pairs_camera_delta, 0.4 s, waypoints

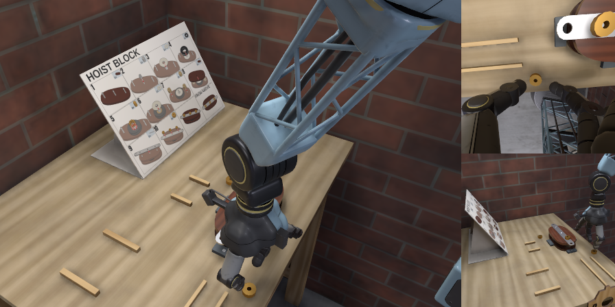R 34 217 720, -2 77 63, 62 -49 62, 38, tips 0 -32 176, 30 124 157, 0 29 178, -30 125 157. Camera 688, 2 -78 -63

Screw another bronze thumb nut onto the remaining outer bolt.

position x=+3 y=+24 z=+6 rotation rx=-0.4 ry=+1.3 rz=+1.0 grip=+1 thumb thumb_x=+0 thumb_y=-1 thumb_z=+0 index index_x=+0 index_y=+0 index_z=+0 middle middle_x=+0 middle_y=+0 middle_z=+0 ring ring_x=+0 ring_y=+0 ring_z=+0
